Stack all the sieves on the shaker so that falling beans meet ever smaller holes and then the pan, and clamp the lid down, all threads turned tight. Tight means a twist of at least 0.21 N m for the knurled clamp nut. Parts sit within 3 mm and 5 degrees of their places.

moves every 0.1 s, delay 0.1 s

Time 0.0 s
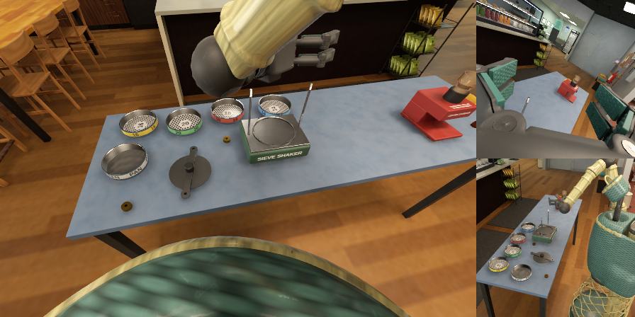C550 R534541366575506565566485426112e563456278

hold
R500498500
R500492500e500492500
R500485500e500484501
R500479500e500479500
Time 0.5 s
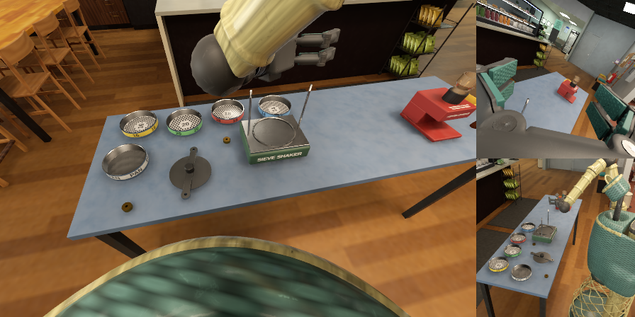C550 R534540366575506565566485426112e563457277

R499475500e502478497
R500475500e502478497
R500478499e500479499
R500479500e500479500
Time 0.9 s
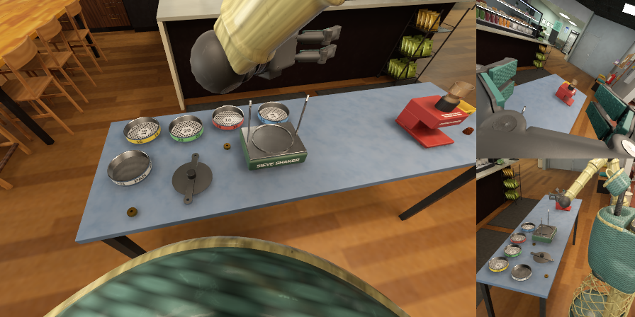C550 R535539366575507565566485426112e563455277

R499480500e500479501
R500480500e499479501
R500479500e499479500
R500478500e500479499
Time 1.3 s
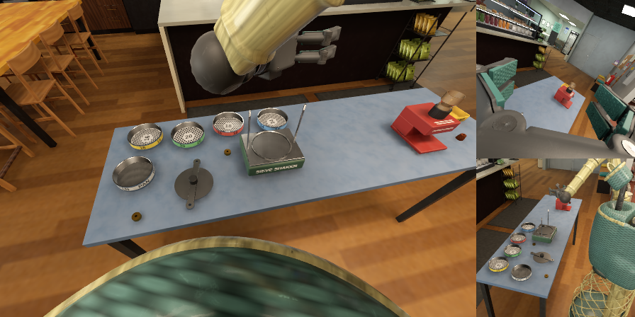C550 R535539366575506565566485426112e563456277

R499480500e500480500
R500485500e498482504
R500492500e498487505
hold
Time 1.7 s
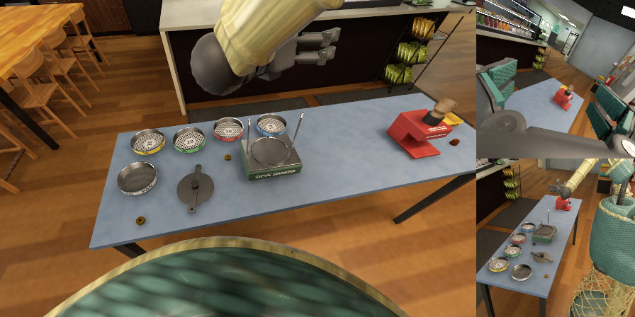C550 R535540366575506565566485426112e563456277

hold
hold
hold
hold
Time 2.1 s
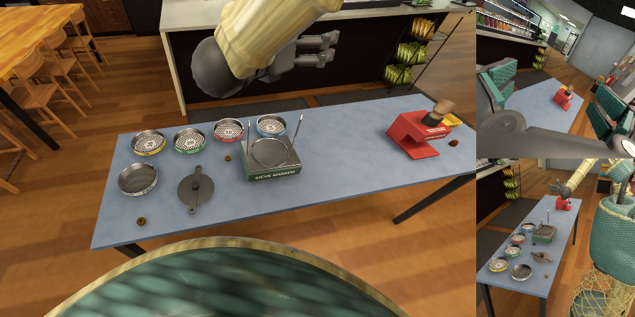C550 R535541366575506565566485426112e563456278

B497500505
B489500518
R498499498 B480499535
B471499550
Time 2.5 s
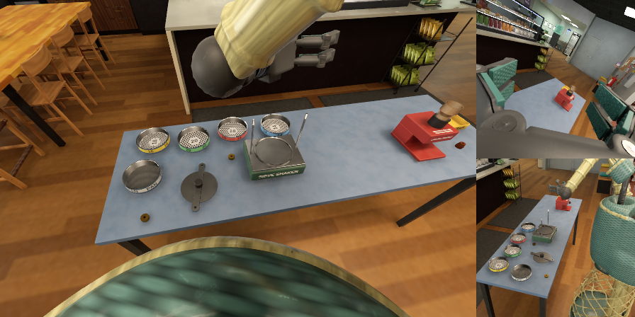C550 R535541366575507565566485426112e563455277

B465498559
R499499499 B462498565
B462498564
B464498559
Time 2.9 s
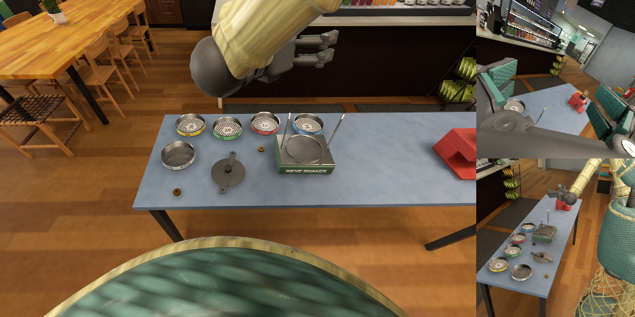C550 R534541366575506565565485426112e564456278

B470499549
B478499535
B488500519
R503501502
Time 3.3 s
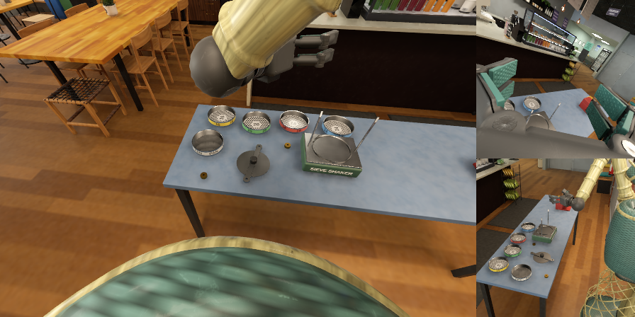C550 R534541366575506565565485426112e563456278

R503501502
hold
hold
hold
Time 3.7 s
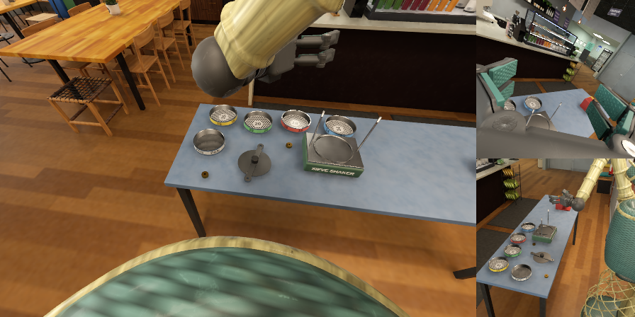C550 R535541366575506565566485426112e563456278

hold
R499502501
R495510504500498501500
R490521509499496502500
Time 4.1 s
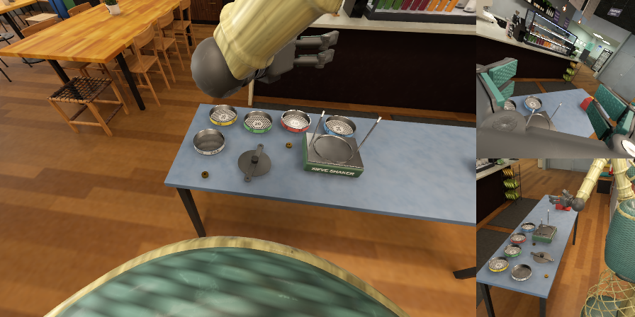C550 R534542366575507566566485426112e562456278

R485533515498493503500
R480541518497490504500
R479545519497488505500
R479546519497487506500
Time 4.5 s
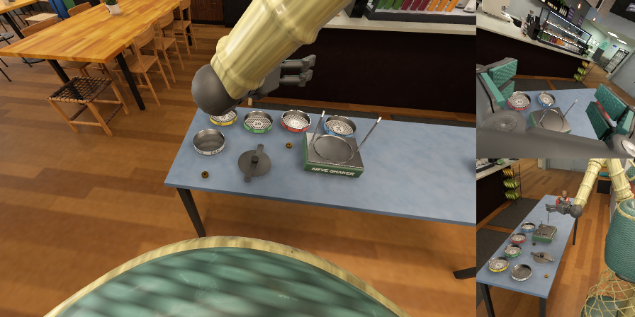C550 R527557373566512574575486435112e560461289

R478546519496487506500
R478546519495486506487
R478546519495486505500
R478546518495487505477
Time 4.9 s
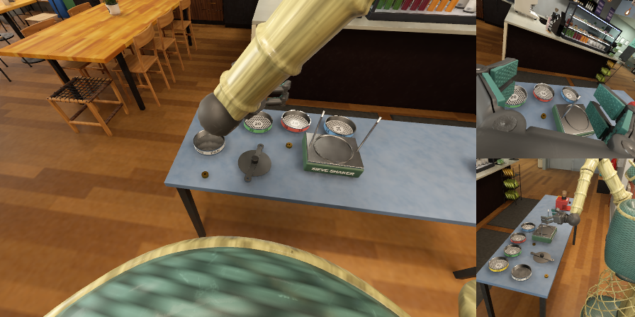C550 R518578382550522584587490452104e560470304

R478545518495488505500e499525530
R478546518495488504488e498526529
R477546518495488504500e499529529
R478545519495488504489e501530528
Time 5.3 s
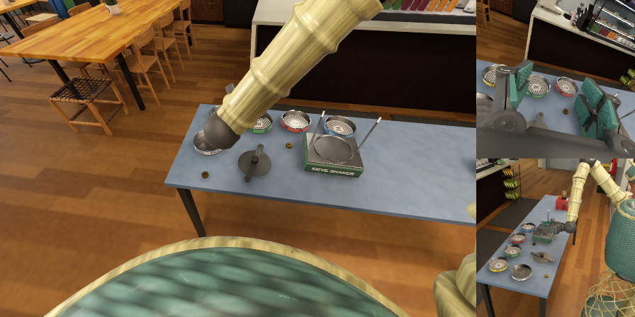C550 R508598390533531589594492468077e559482318

R479546518494488504500e502531527
R479546518494488504489e503532526
R478546517494488503500e505533525
R478545518493487503490e505532522
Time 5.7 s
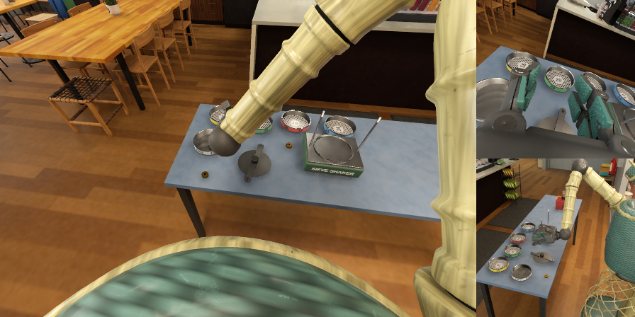C550 R500616397518539590598495483056e558496330

R479546518493486503500e506533521
R479546517493486502500e506533520
R479545517494488502500e504536520
R481543518495489502500e501536518
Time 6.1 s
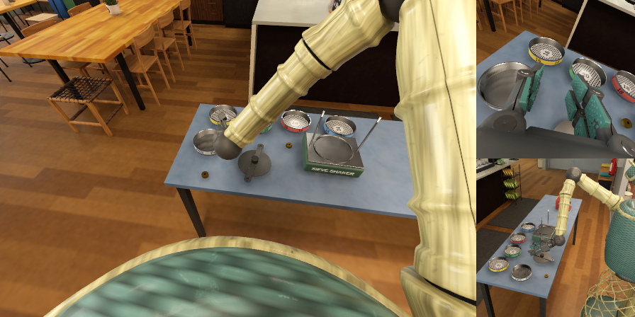C550 R489638406497549587600498504046e559511340

R485535515497492501500
R490524511498496500500
R495511506
R498503502
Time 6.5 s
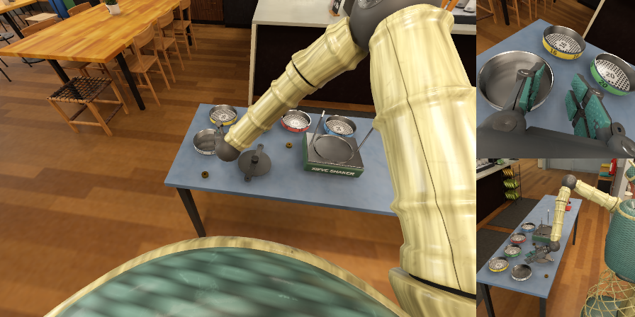C550 R484652412489553584599500513046e558524346

hold
hold
R499503508
R498507516
R498510520
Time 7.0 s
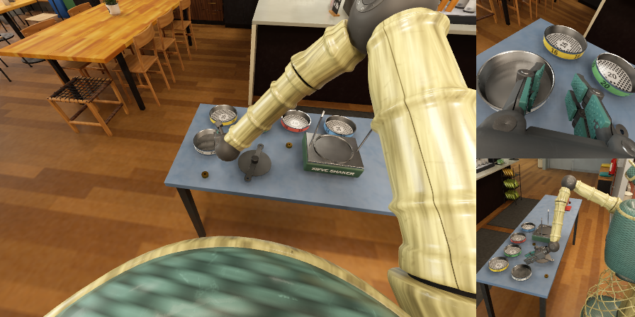C550 R483653413489553584599500513046e558525347

R498512521500500500491e496514506
R498515520e495516506
R498518516500500500482e495518506
R499518510e497518506
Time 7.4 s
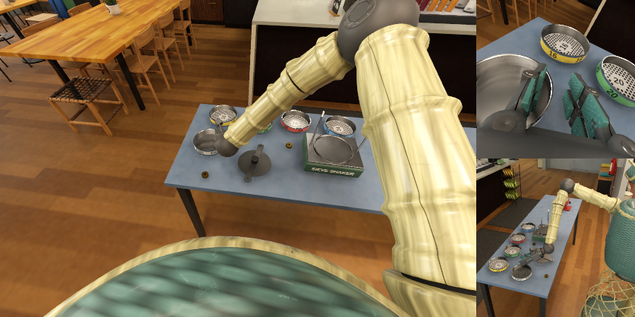C550 R482657421489553584599500513038e556532349

R500515504e498514505
R500509500e499509503
Re500504501
hold
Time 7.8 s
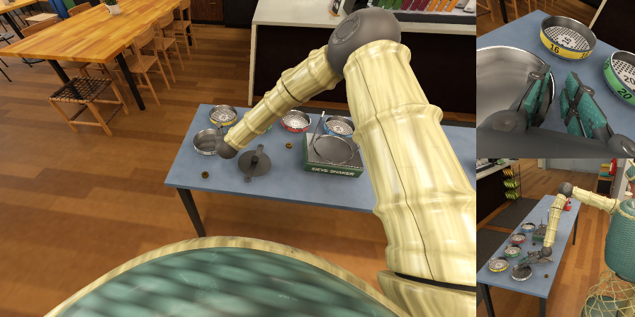C550 R482665425489553584599500513026e555538351

R500499500500500500474
hold
hold
hold
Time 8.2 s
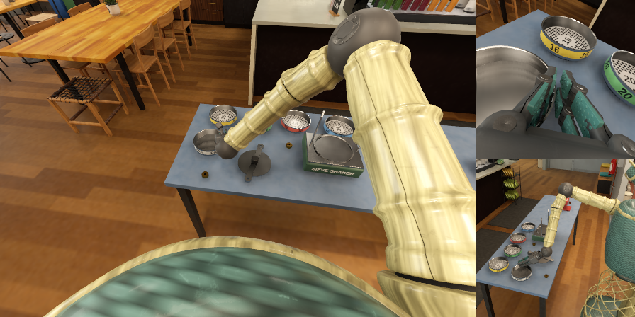C550 R482665425489553584599500513005e555538351

hold
hold
R507491496
R515483492500502501500
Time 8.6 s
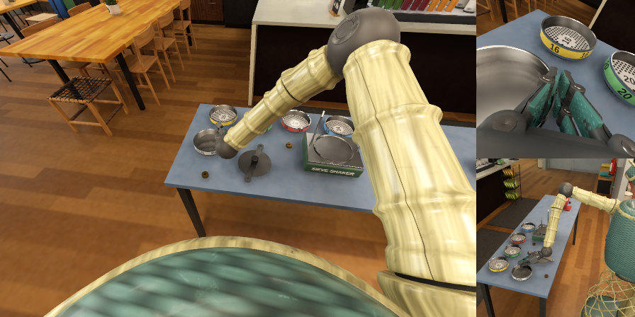C550 R482665425489553584599499513005e555538351

R527477486500503501500e519475491
R535476480500504501500e523472488
R540477478500506500500e528473487
R543480477500507500500e529477487
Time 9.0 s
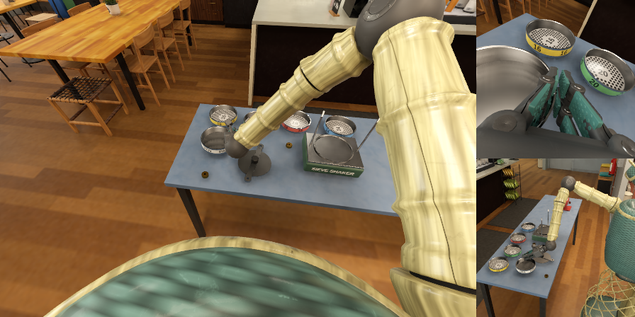C550 R495655418493553585600500509005e563528348

R544482477500507500500e529477486
R544484477500507500500e528480486
R544485476500507500500e528481485
R544486476500507500500e528483485
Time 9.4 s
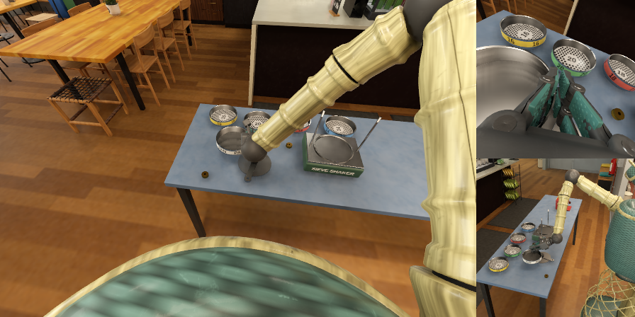C550 R514648407502553585600499499005e576518341

R545488476500508500500e529485484
R546490476500508500500e528487484
R546491475500508500500e528487483
R546492474500508500500e529490483
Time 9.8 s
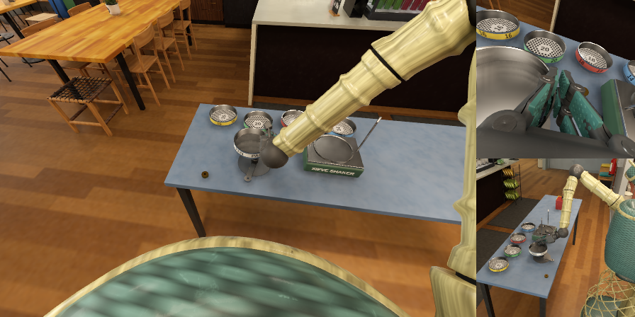C550 R534643397511553584599499488005e588511334

R546494474500508500500e530492483
R546495475500508500500e530493482
R546495475500507500500e531493480
R546495475500507500500e532493478
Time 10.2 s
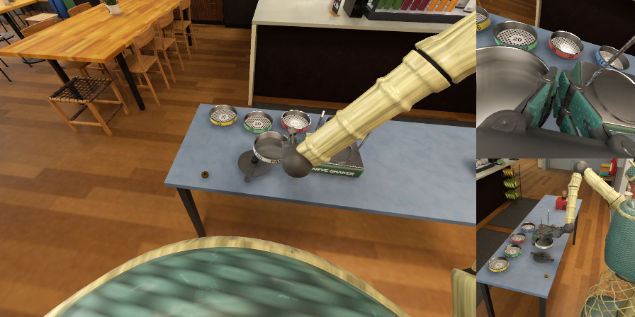C550 R554640385520553582597499477005e601507327

R546495475500507500500e532494477
R546496476500507500500e532494476
R547496477500506500500e533494473
R548496478500507500500e532495471
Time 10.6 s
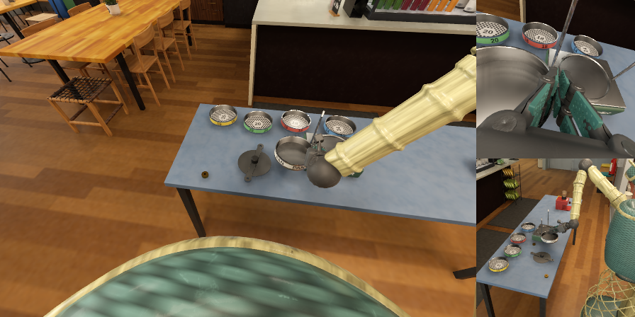C550 R571638376527553581595499469005e615505317

R549496482500508500500e530495471
R549496485500509500500e527496471
R549497493500511500500e522497475
R547498501500513500500e515498483
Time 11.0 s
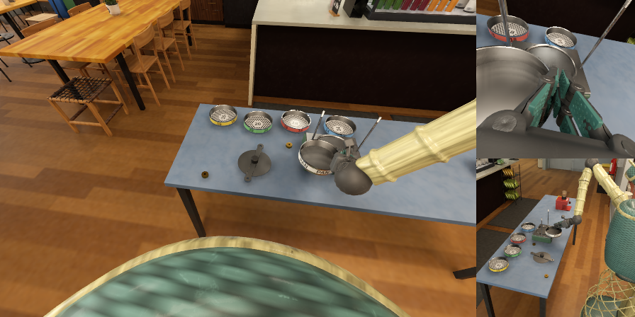C550 R595637367537553576590499457005e628502304

R539500511500514500500e506500495
R531502520500515500500e498503506
R523505529500515500500e490507517
R517508536500515500500e485511524
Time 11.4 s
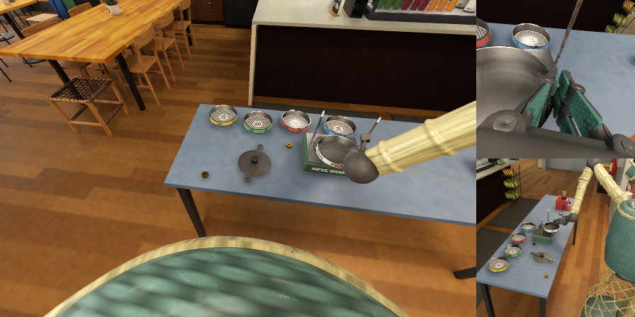C550 R610637371551553568581499441005e632503301

R510509532500511500500e486512523
R503508523501506501500e491511517
R500504512501503501500
hold
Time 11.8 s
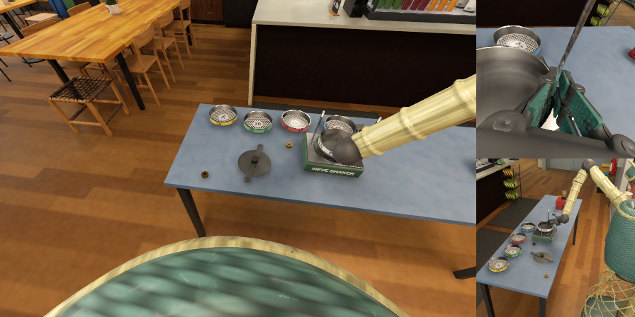C550 R616642384562553558569498428005e626507310

hold
hold
hold
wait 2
R499498500
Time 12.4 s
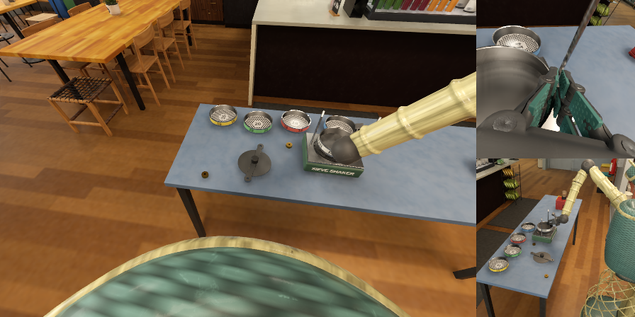C550 R616642385562553558569498428005e626508311

hold
hold
hold
R498503500
R497507500501499500500
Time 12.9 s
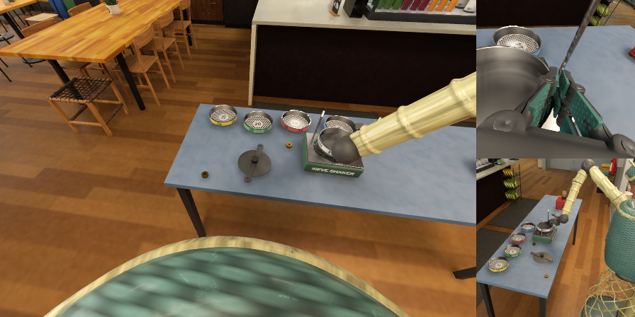C550 R616642385562553558569498428005e625508311

R497509500
R498510500
R499509500
R499507500
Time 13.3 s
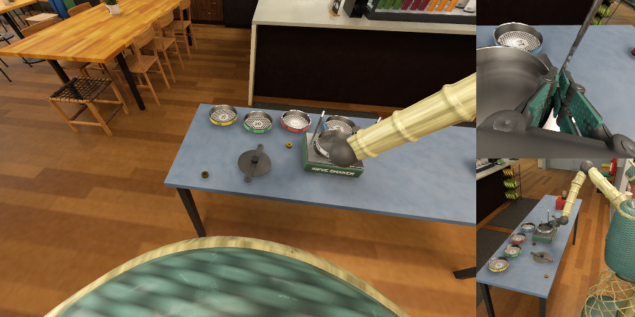C550 R615645385562553558569498428005e625511313

R499504499
R499503499499500499524
hold
hold
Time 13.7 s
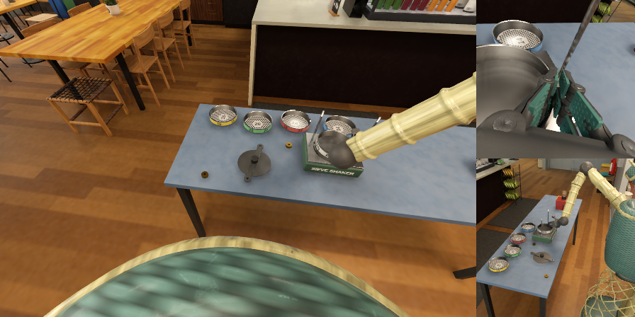C550 R615647385561553559569500428005e626513314

R500499500
hold
hold
hold
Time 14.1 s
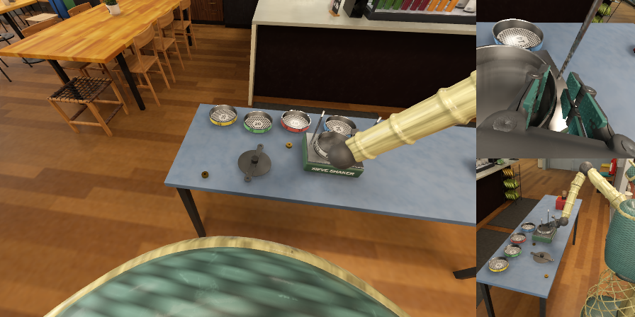C550 R615648385561553558569499428030e626513314

R497489498
R495478496
R490473499500498500500e495478487
R486472505500496501500e492477488
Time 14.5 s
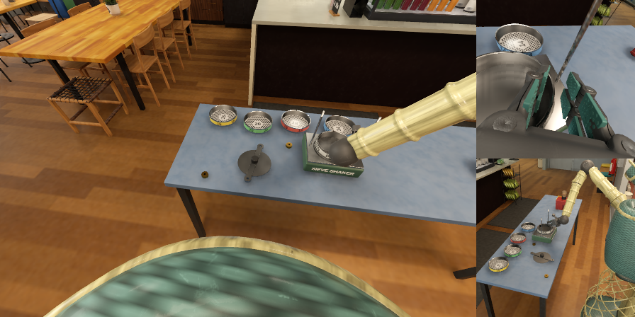C550 R614642384561553559570499428030e626509312

R482469517499492501500
R481465527499490501500
R486464533499489501500
R494464536499488501500e497480482
